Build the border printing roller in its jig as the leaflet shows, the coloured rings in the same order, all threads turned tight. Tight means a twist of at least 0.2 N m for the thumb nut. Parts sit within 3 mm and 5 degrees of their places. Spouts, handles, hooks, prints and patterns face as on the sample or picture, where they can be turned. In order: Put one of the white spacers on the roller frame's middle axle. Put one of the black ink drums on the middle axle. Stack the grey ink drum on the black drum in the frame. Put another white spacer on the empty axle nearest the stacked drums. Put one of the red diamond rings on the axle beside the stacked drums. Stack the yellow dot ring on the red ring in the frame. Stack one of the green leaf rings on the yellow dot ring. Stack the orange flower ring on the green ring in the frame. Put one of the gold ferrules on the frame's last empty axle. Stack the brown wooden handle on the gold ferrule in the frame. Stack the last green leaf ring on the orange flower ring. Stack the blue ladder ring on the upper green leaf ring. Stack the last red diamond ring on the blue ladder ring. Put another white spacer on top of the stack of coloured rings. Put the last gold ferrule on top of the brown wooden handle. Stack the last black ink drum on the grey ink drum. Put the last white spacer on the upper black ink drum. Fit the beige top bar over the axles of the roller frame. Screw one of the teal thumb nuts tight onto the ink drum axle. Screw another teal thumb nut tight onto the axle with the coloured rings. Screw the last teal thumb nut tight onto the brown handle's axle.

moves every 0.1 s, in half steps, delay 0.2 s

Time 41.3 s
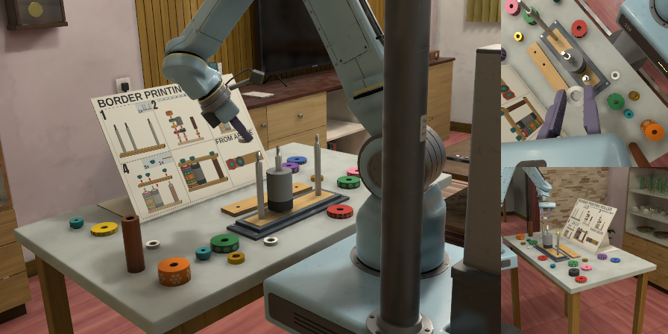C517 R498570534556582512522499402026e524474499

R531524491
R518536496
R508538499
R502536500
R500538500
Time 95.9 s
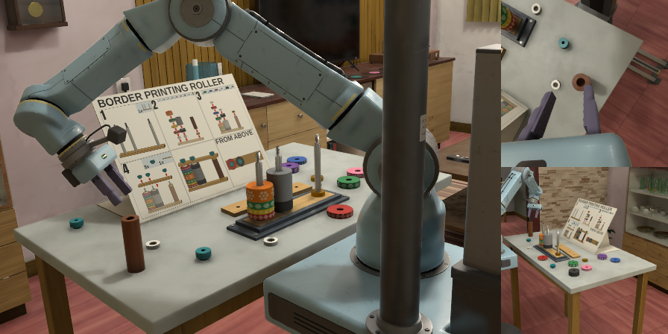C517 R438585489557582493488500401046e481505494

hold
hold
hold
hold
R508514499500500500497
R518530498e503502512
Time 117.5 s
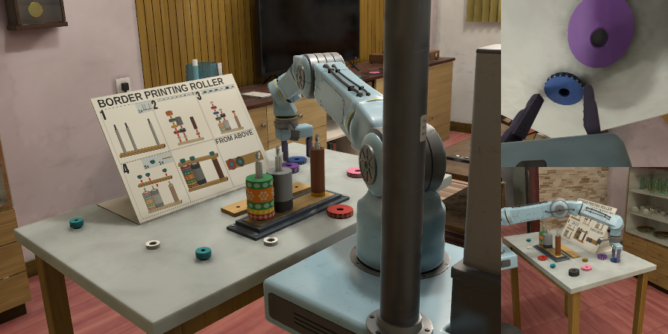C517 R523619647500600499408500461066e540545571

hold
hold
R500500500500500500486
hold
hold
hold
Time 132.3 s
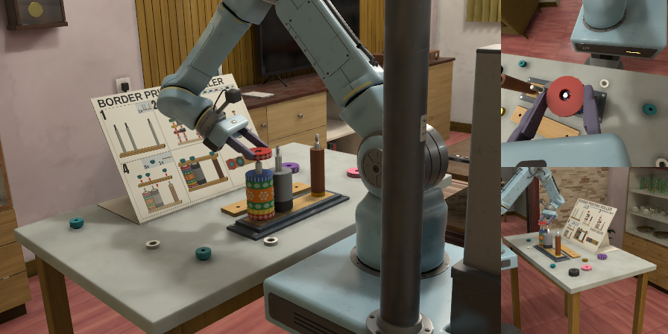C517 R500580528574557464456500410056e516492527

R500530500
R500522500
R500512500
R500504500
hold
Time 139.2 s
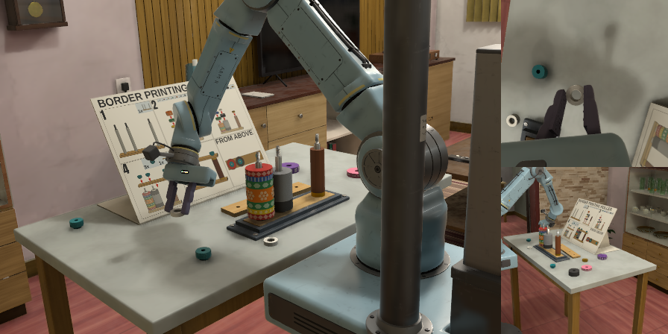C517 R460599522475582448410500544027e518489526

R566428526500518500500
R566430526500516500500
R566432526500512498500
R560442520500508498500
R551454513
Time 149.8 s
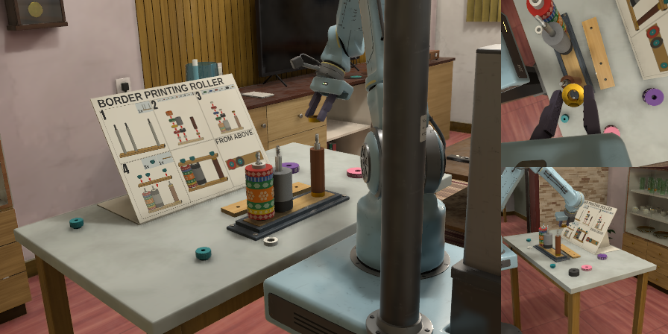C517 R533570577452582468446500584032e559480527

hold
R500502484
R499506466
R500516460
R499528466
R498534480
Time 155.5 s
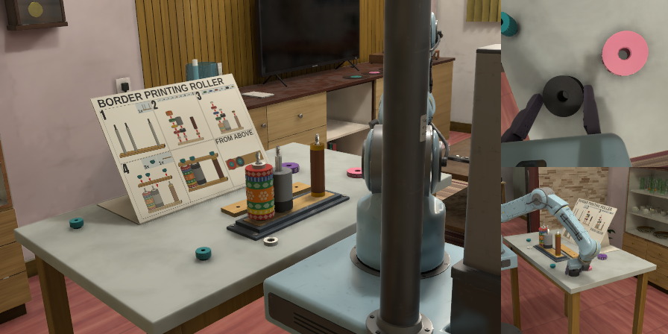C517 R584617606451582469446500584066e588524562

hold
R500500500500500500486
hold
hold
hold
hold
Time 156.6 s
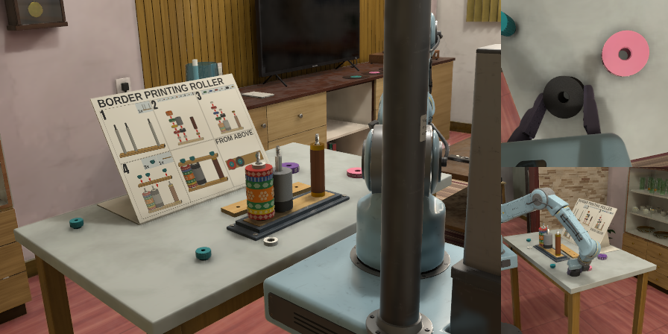C517 R584617606451582469446500584055e588524562

R469446465
R459436448
R454432437
R452432431
R450432429
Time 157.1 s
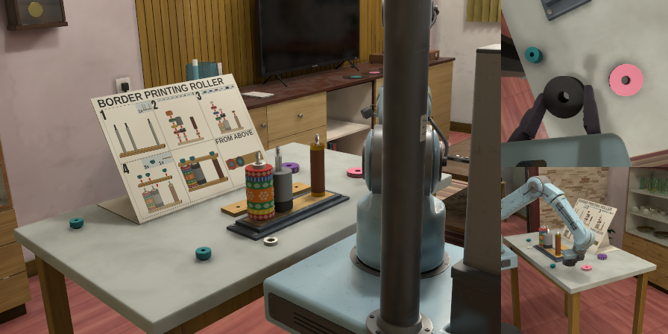C517 R575603595451582469446500584055e582506553

R448434429
R444438432
R438440432
R432442437
R425444443
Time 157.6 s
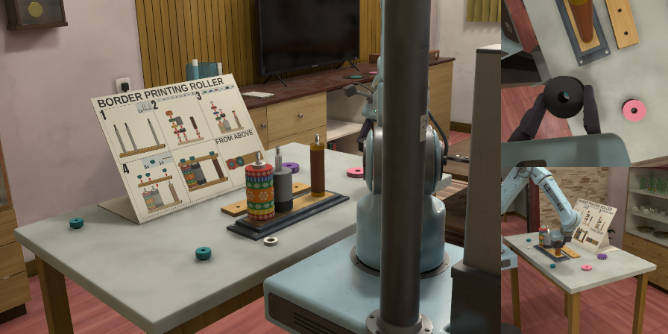C517 R560585576452582469446500584055e572486535

R420450450
R412454455
R407462463
R407466467
R412472470
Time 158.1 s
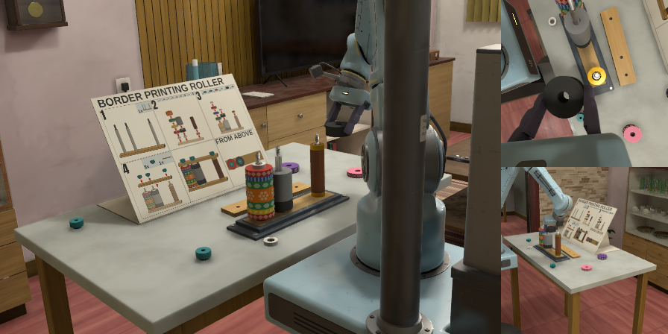C517 R537572562452582469446500584055e561475518

R424482473
R444494481
R463500488
R483506492
R490508495
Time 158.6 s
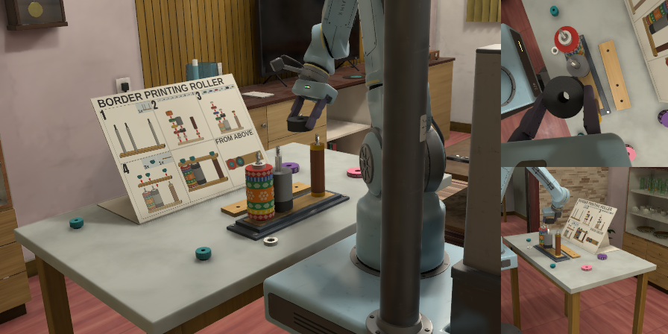C517 R519568556452582469446500584055e555472512

hold
R500502500
hold
hold
hold
R483500492
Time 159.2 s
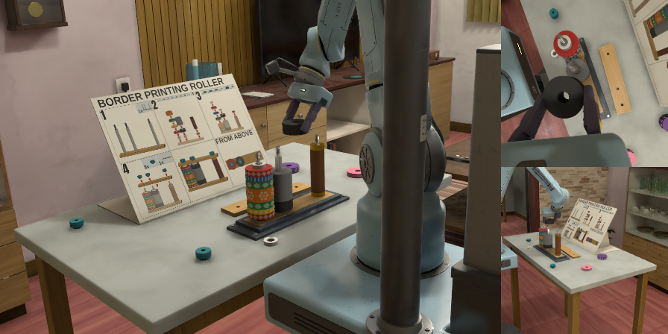C517 R518569555452582468446500584055e554472512

R463502482
R454510476504500502500
R458520478506500505500
R471530485e497506514
R488536495
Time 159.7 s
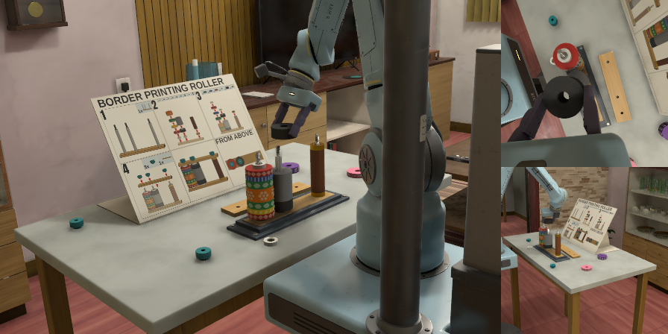C517 R509572551451582470446498584055e552472511

R500536500
R500536500
R500542500
R500544500
R500538500
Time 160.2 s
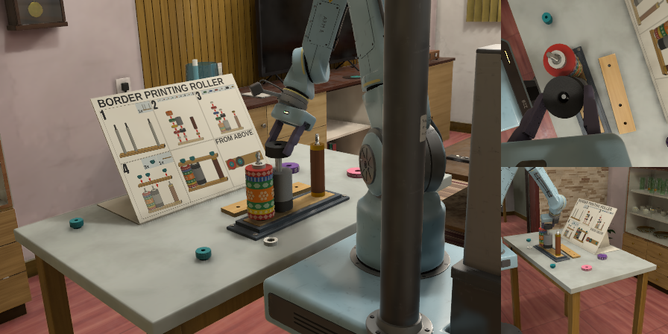C517 R508582550450582470446498584055e551475519

R500528500
R500516500
hold
hold
R500500500500500500514
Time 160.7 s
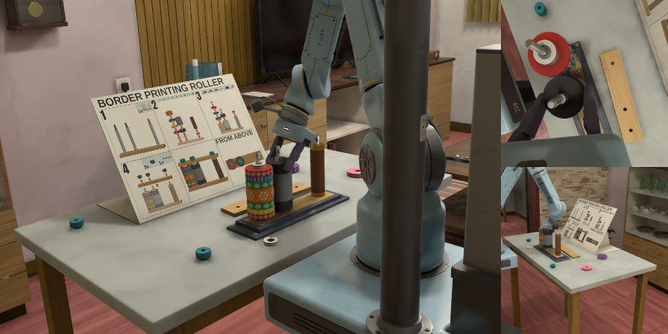C517 R508589550450582470446498584055e550478524

hold
hold
hold
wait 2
R497498506
R493492509
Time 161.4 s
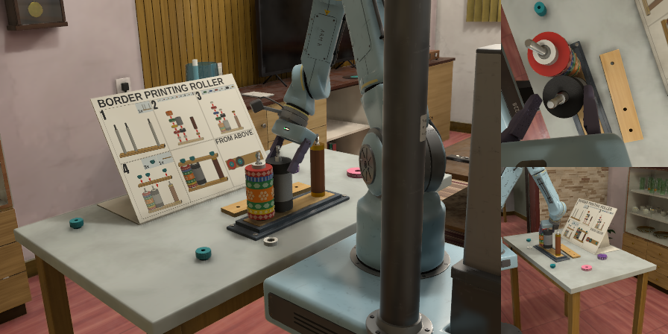C517 R508589550450582470446498584069e550478524

R484478500
R475464486
R461454468505506492500
R450452453510512483500
R451464441514516475500
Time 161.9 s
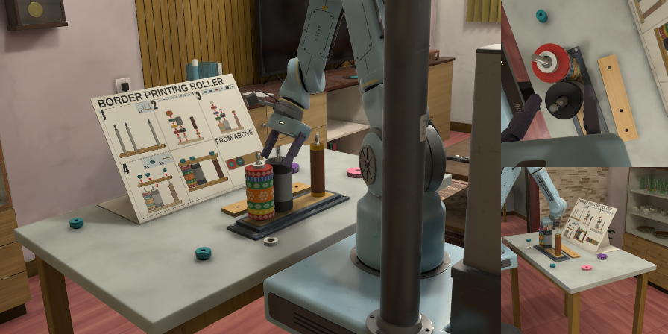C517 R504583549451582471446498584069e548474516

R466484438515518471500
R482498438513518469500
R501506442511518471500
R513512447511518471500
R519520450509520469500
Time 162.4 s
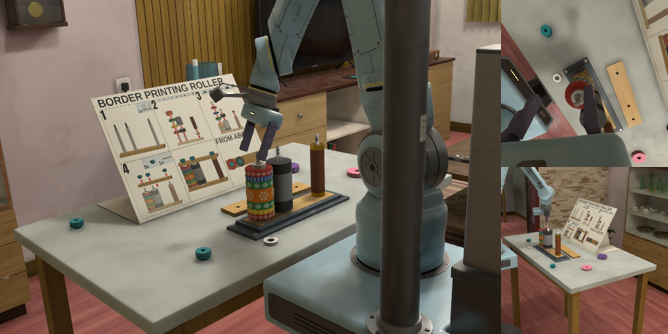C517 R495577533471595488459499591069e544468494

R520528454509520469500
R522540460509520467500
R519552468507520465500
R516564475506522462500
R516570483506522462500
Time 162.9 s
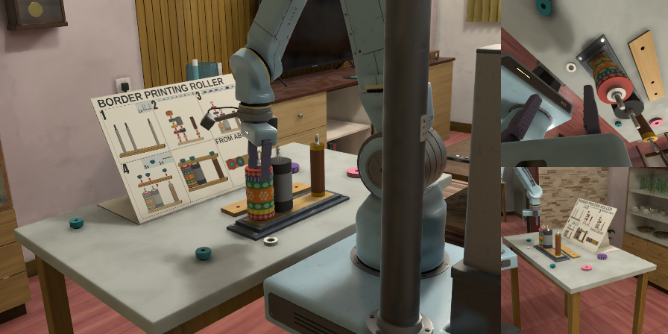C517 R500585520500600501475499597069e536469490

R513566489505518468500
R509556495502514474500
R506542497500512482500
R504530498501508488500
R504522498501504492500
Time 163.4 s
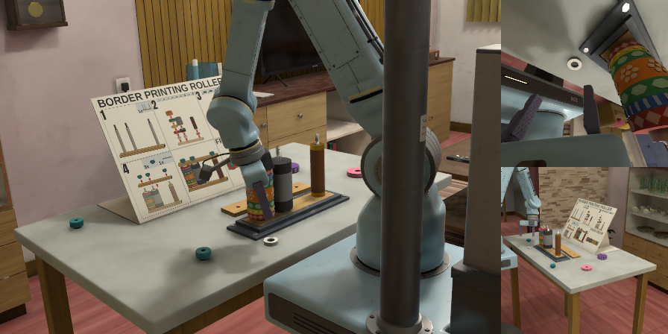C517 R504602516530596502491500600069e512479495

R500516500
R500508500500502498500
R500502500
hold
hold
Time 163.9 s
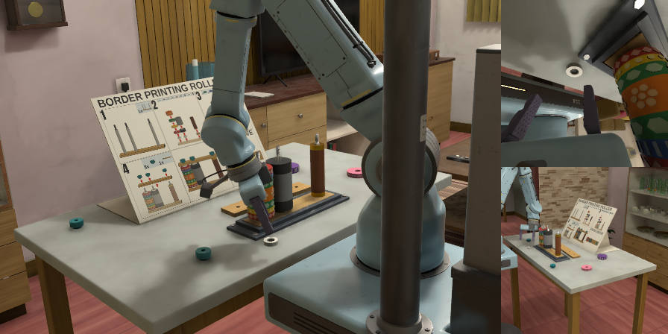C517 R504607516535594501495500600069e507482495

hold
R504516500500500500469
R510532501
R512540501
R512540499
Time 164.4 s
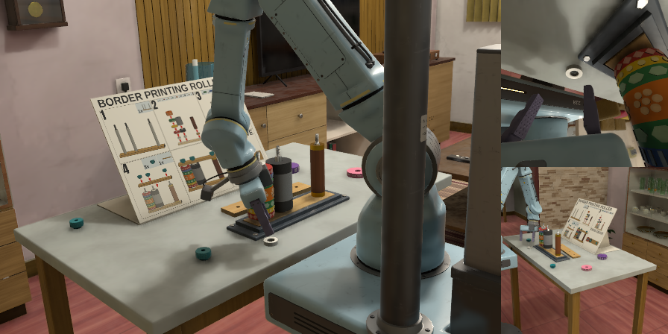C517 R505610516535594501495500600057e504484497

R508534499
R504524500
R502512500
hold
hold
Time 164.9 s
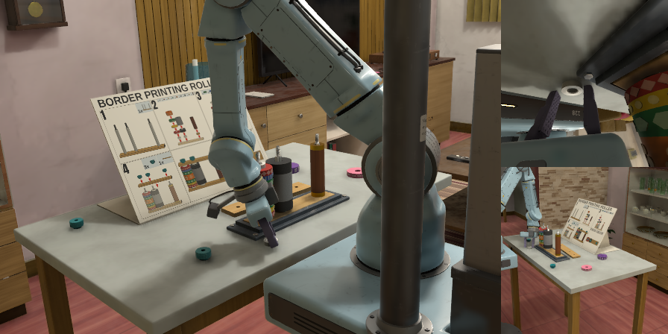C517 R507618516535594501495500600038e497490500

R500500500500500500487
hold
hold
hold
hold
R500500500500500500497
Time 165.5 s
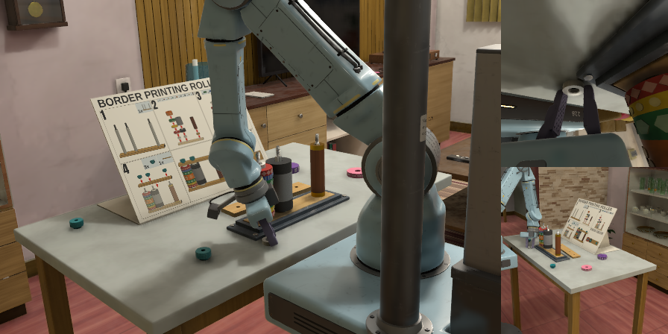C517 R507618516535594501495500600027e497490500

hold
hold
R500480498e524482500
R504456498e545464492
R508428499
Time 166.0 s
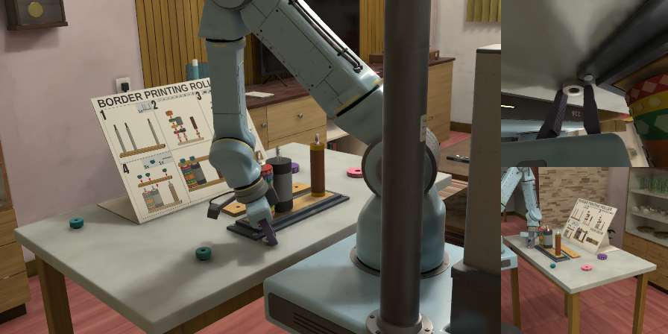C517 R507616516535594501495500600027e499489500

R508408501
R511396507
R510396519
R509404537
R511410555500500500500
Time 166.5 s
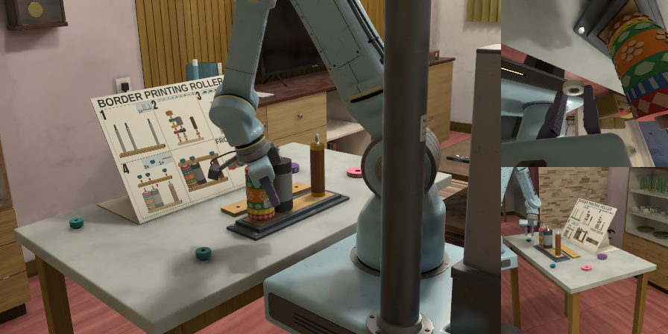C517 R509592518534594502495500600027e523473491

R511420571
R511432577
R509450575
R508466567
R503486549500500498500
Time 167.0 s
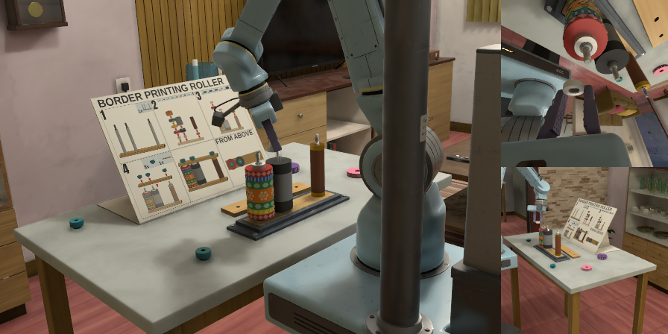C517 R512572536534594501495500600027e535469490

R501500530
R500504518
R501506512
hold
hold
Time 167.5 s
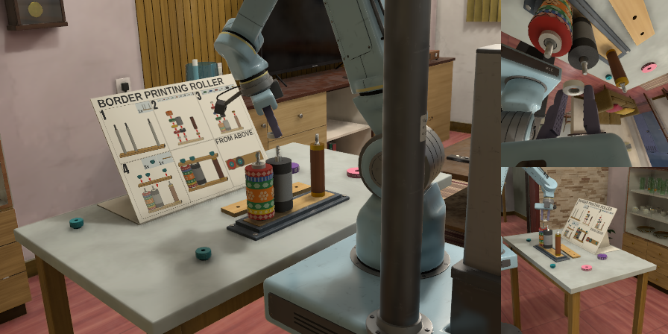C517 R513571544535594501495501600027e533470494

hold
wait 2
R507508513
R512520523
R510532519
R505538507
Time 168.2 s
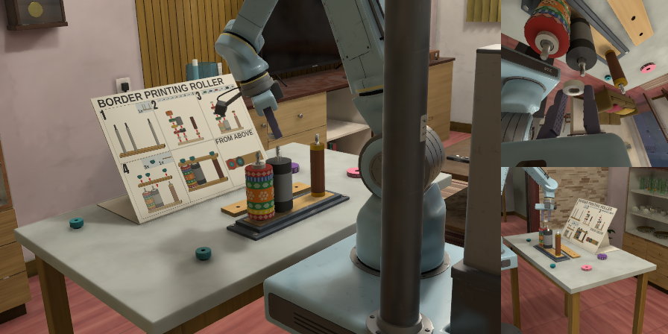C517 R514572546535594501495500600027e531471496

R502538502
R500536502
R500532500
R500526498
R500514500
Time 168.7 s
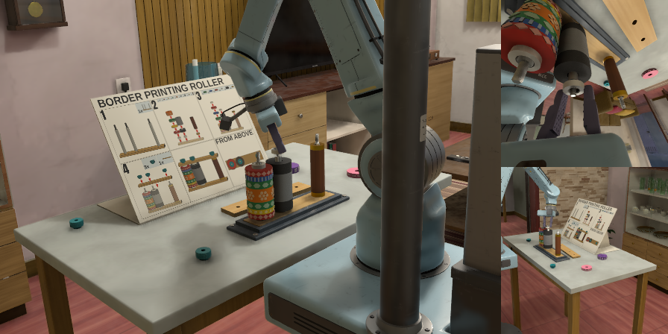C517 R515582548535594501495500600027e526474501

hold
R500500500
hold
hold
R500500500500500500515
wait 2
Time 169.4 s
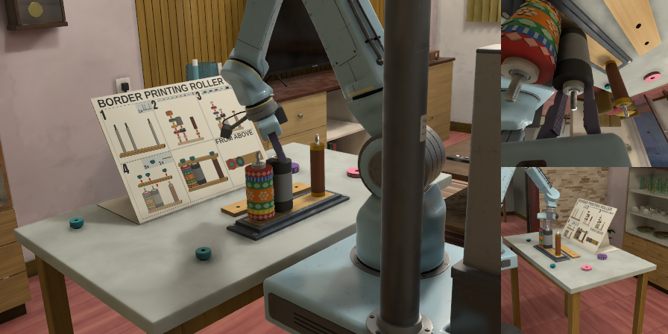C517 R515584548535594501495501600027e525475501

hold
hold
hold
R499498506500500500520
R503496512
R519492512
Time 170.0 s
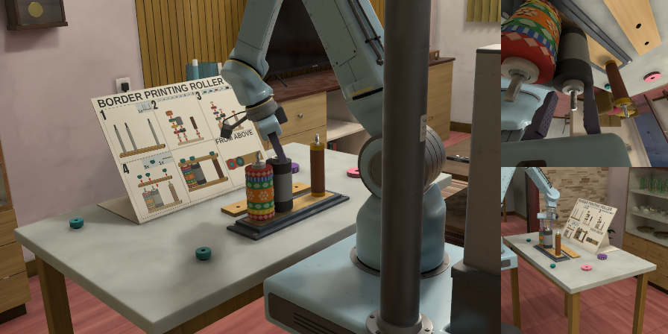C517 R514584548535594501495501600044e525475502

R537486510500498500500
R544488526500492504500
R536498548499484510500
R516514570497474514500
R492528580496466518500
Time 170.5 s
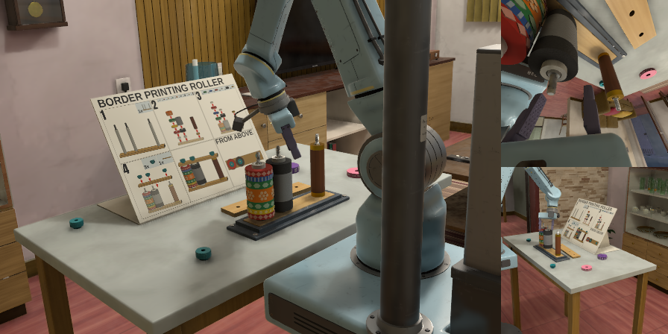C517 R523582555531595503489501599062e530474503

R467546571494462522500
R449556553494460522500e501534572
R436562538492460521500
R433564528490462521500
R441560525492468517500
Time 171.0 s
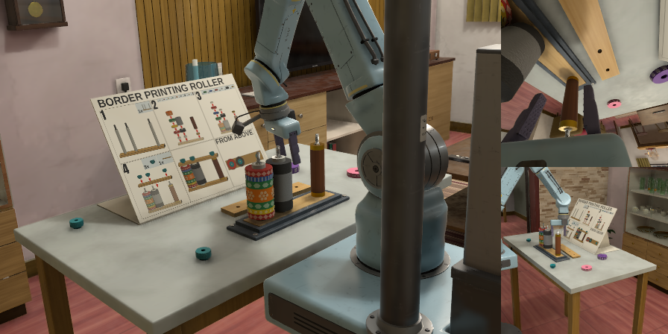C517 R513595572511599504455501589062e530482522

R456550524493476511500
R472536519495484508500
R485522515498492504500
R493512509500496502500
R495510508
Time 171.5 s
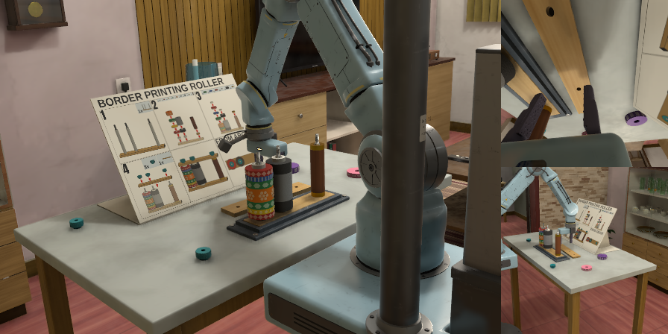C517 R503607578501600499438501578062e529491535

hold
hold
hold
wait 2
R500516500
R500532500
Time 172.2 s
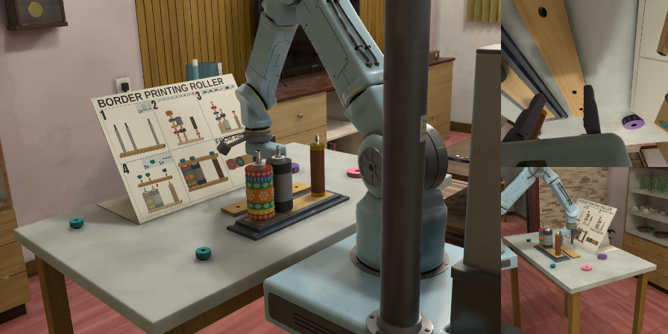C517 R502608579500600500437501578062e528492536

R500540498
R502540498
R502534498
R500524500
R500512500
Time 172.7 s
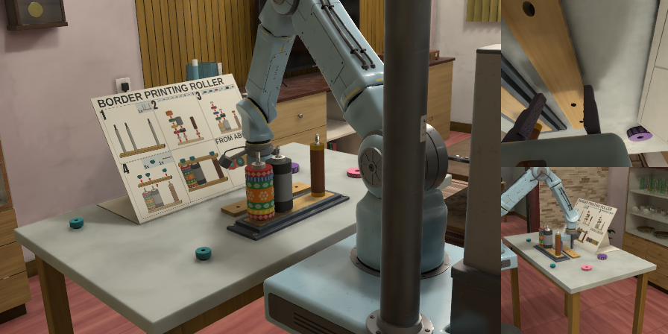C517 R503618579500600499437501578062e526498540

hold
hold
hold
R500500500500500500485
hold
hold
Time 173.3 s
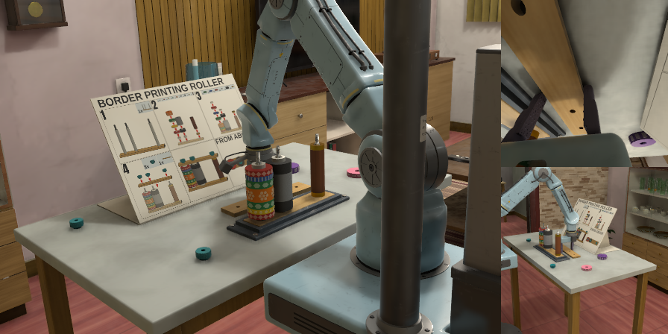C517 R503619579500600500437501578059e525499541

hold
hold
R500500500500500500493
hold
R500500500500500500504
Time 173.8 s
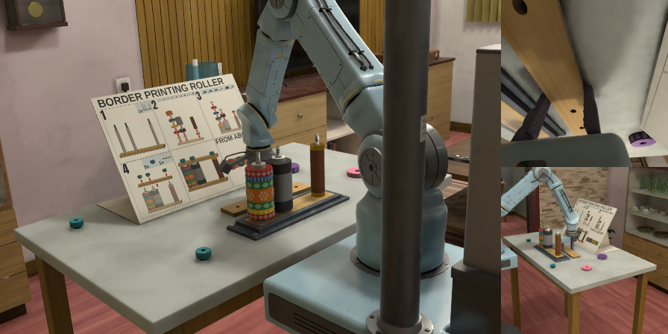C517 R503619579500600499437501578051e525499541

hold
hold
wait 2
R492482503
R483462506500498500500
R475440508500490500500
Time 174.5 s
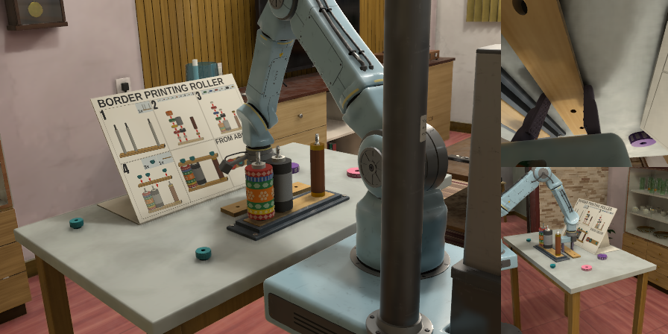C517 R502619579500600499437501578051e525498541

R469428507498480500500
R468432503498466500500
R470440501500452502500e521480486
R474448498500446502500e525482492
R478450496500444500500
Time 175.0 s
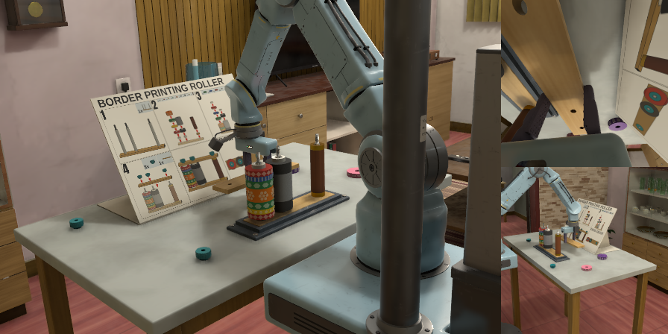C517 R495602580500600499422501563051e528491534

R478454494500444500500
R483454492498444500500
R487456493498446500500
R487458493500444500500
R491458491500446500500
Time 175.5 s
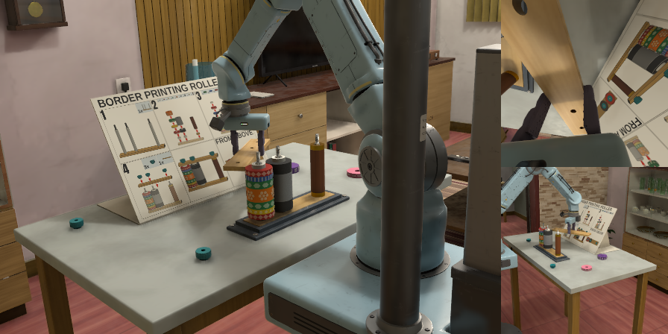C517 R489589579500600498401500514051e533487532

R493458489500446500500
R495458489500444500500
R499460490500444500500
R503460488500444500500
R505460488500446500500
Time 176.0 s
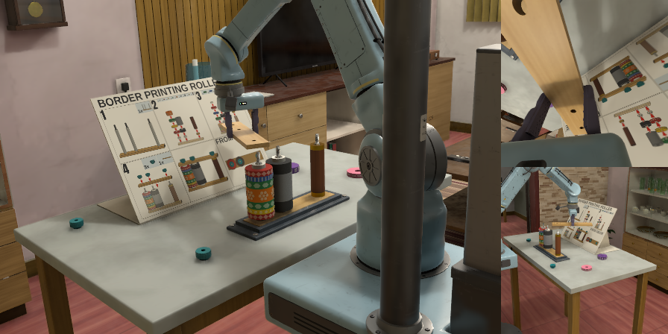C517 R487577576501600499407500462051e538483528

R509460487498446500500e527488489
R513460487500444500500e531486487
R519460486500446500500
R524462484500446500500
R530466483500444500500
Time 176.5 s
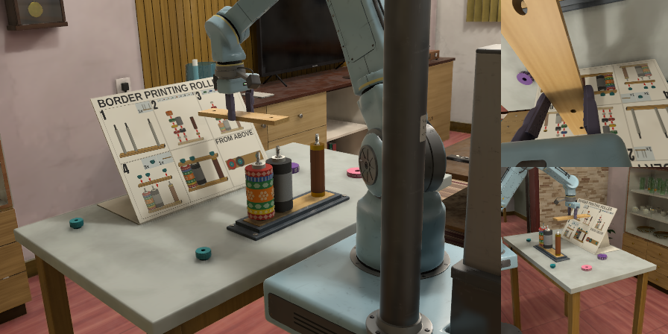C517 R490566573501600499439500420051e545479524

R536470483500444500500
R542478482500446500500
R546488482500446500500
R548506484498444500500
R547522488498444500500
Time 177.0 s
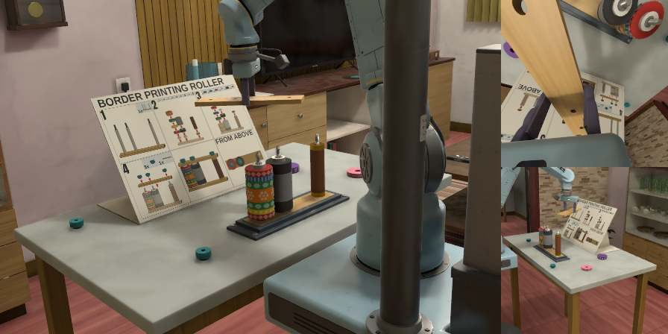C517 R499558568501600500488500401051e553474515

R545532492500444502500
R541536490500444502500
R536540485500446500500e528502505
R530540483500450500500
R518530480500458502500
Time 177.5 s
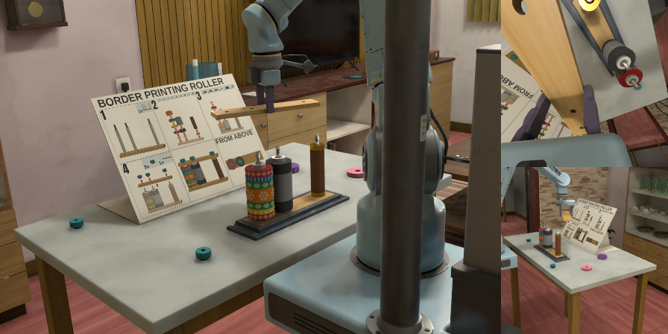C517 R511566565501600499540499408051e560473515

R504518478500470502500
R498510482500480500500
R497504488500488500500
R496500496500494500500
hold
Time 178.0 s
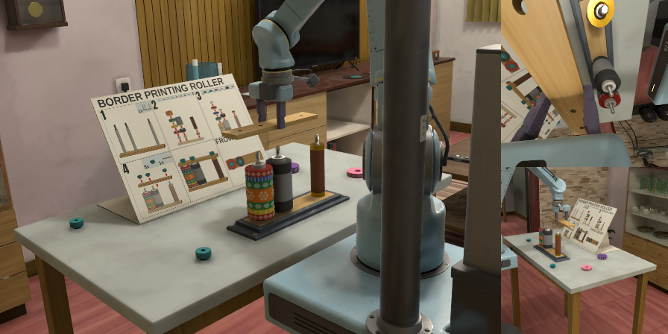C517 R514572560500600499567499426051e563473514

hold
R500500500
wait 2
R509500485
R519500470
R528500456
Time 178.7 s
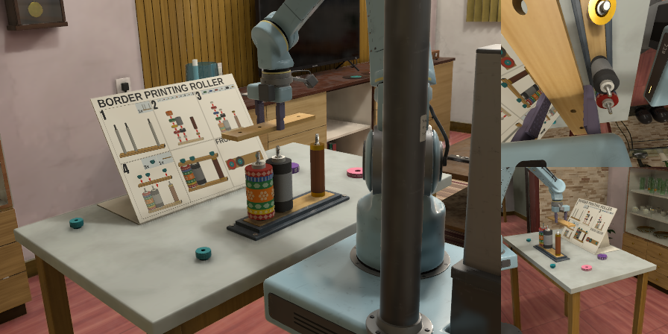C517 R514572559500600499568499427051e563473513

R530502455
R528506456
R526512462
R516516475
R505516490
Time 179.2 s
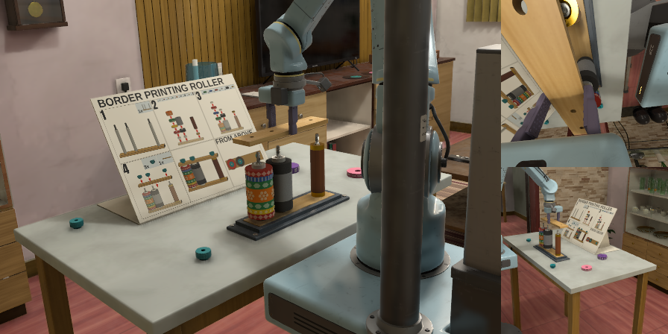C517 R522573548500600499568500427051e563468501

R500518498
R500518500
R500518500
R500522500
R500522500
